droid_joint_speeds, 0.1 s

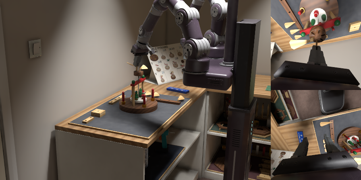R joints 35 -13 40 119 0 35 -33, 265 -332 292, -1 0 -100, 3 100 0, 55. L joints -30 27 17 96 -6 17 5, 493 -52 279, 35 -17 -92, 49 87 3, 3. Torso joints 776. Base. Camera -409 1840 728, 42 -87 -28, -90 -43 0

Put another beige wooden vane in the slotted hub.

[0.00, 0.00, 0.00, 0.00, 0.00, 0.00, 0.00, 0.42, 0.01, 0.03, 0.01, -0.02, 0.00, -0.03, -0.01, 1.00, 0.000, 0.000, 0.000, 0.00]
